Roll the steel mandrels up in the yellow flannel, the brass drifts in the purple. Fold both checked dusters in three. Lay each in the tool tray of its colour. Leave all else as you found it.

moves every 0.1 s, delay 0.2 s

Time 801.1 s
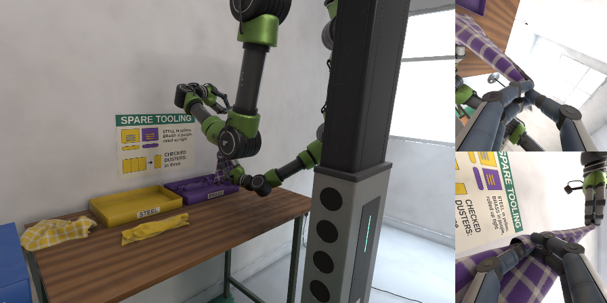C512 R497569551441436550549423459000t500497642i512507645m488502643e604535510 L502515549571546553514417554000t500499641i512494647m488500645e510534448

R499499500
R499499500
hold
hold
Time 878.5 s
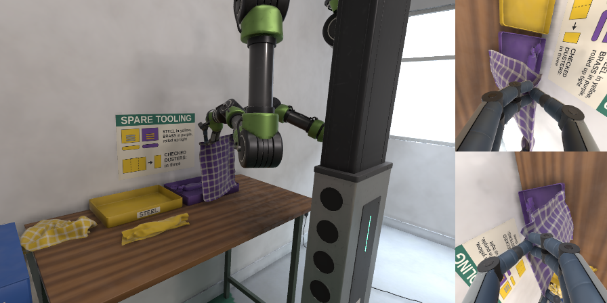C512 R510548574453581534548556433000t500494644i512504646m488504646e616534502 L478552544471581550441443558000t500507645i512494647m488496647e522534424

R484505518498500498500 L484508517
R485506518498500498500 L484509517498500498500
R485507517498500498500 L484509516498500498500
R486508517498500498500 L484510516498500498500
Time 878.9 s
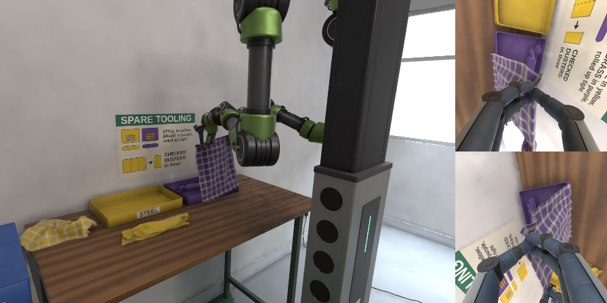C512 R505550580455583532549553431000t500494644i512504646m488504646e609535506 L473556550473583549440446559000t500507645i512494647m488496647e521535431

R486509516498500498500 L484510515497500498500
R487511516498500497500 L484511515497500497500
R487512515497500497500 L485512515497500497500
R487513515 L485513514497500497500
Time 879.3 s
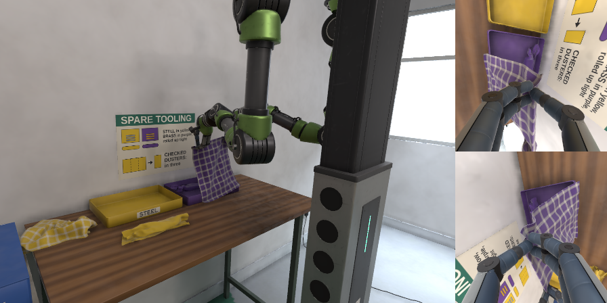C512 R500553585457585530551550430000t500494644i512504646m488504646e602535510 L468559555475585546439449561000t500507645i512494647m488496647e519535438

R487514514497500498500 L486514514497500498500
R488514514498500498500 L486515514497500498500
R489515514497500497500 L487516513497499498500
R489516513 L487517513498499497500
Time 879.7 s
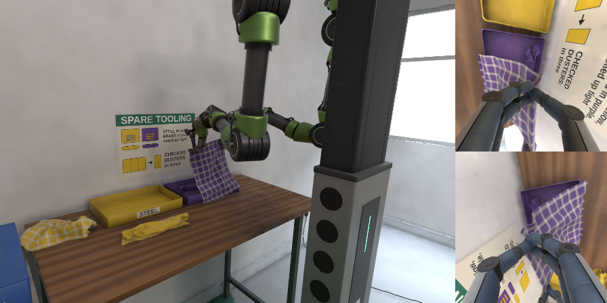C512 R496558590459587527552547429000t500494644i512504646m488504646e596535514 L464563560478587544438453562000t500507645i512494647m488496647e516535445

R489516512498500498500 L488517512498500498500
R490516511498500498500 L489516510498500498500
R492513510 L491514508498500498500
R495511507499500499500 L493511506
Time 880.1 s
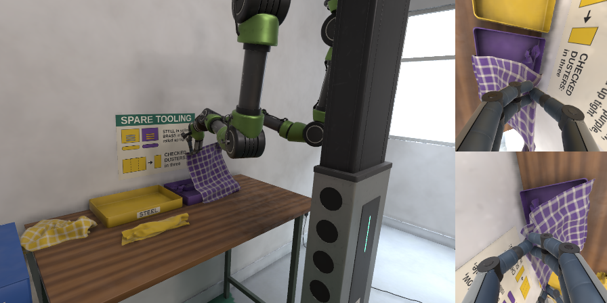C512 R492563595461589524554543427000t500494644i512504646m488504646e591535518 L460569565480589541436456563000t500507645i512494647m488496647e514534451

R497507505 L495508504
R499504503 L497505502
hold
R501500500
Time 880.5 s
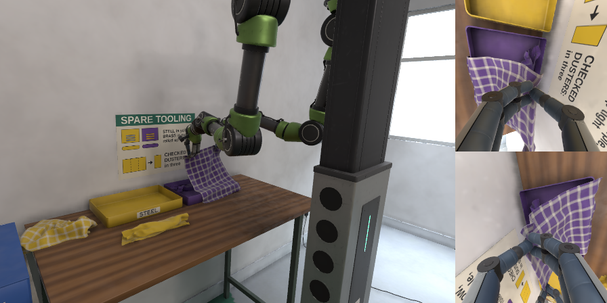C512 R489567597462590523554541427000t500494644i512504646m488504646e589534520 L457573568481590540436458564000t500507645i512494647m488496647e512534454

hold
hold
hold
R499499502 L499499501
R497498504 L496499503500500501500
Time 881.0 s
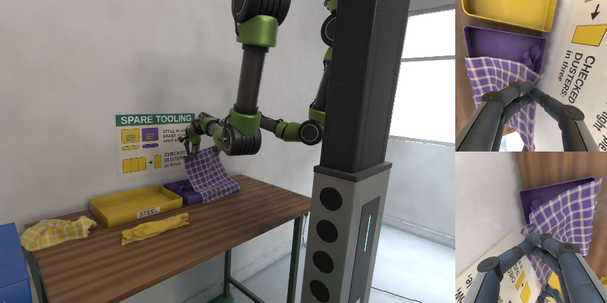C512 R489567597462590523554541427000t500494644i512504646m488504646e589534520 L457573568481590540436458564000t500507645i512494647m488496647e512533454

R493497508501500501500 L493498507501500501500
R491496511 L489497510501500502500
R489496514502500502500 L488496512502500502500
R488495514502501502500 L487496513502500502500
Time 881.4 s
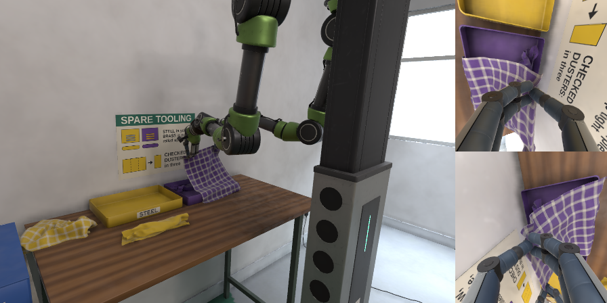C512 R487567599462589523554542427000t500494644i512504646m488504646e587534522 L455573570481589540436457564000t500507645i512494647m488496647e511533456

R488495514503501502500 L487495513502500502500
R488494514503500502500 L487494513502500502500
R490494512503500502500 L488494511502500502500
R491494511502500502500 L490495509
